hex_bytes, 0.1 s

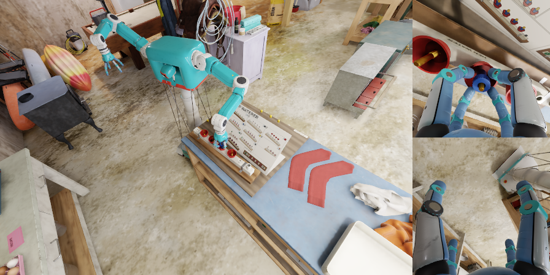R -797 613 1238, 0 100 -2, 83 -1 -55, 126, tips 0 -73 123, 72 0 123, 0 72 123, -72 0 123. L -24 897 649, -1 100 -1, 90 1 44, 33, tips 0 23 123, 24 0 123, 0 -23 123, -23 0 123. Base. Camera 1849, -11 78 62, 99 14 0

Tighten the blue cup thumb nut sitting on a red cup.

800800800800800800000800800800800800800800800800800800800800800800800800800BBF800800800800800800800800800800800800800800800
